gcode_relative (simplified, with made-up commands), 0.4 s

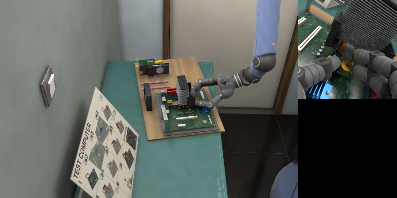R 757 8 866, 90 16 -42, 34 -84 42, 22, tips 0 -23 176, 15 21 178, -15 21 178. Base. Camera 830 1217 1939, 8 -74 -67, -100 -9 -3

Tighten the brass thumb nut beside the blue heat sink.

G91 G1 X-1.1 Y-1.0 Z-0.3 A0.4 B0.3 C9.9 S21.2
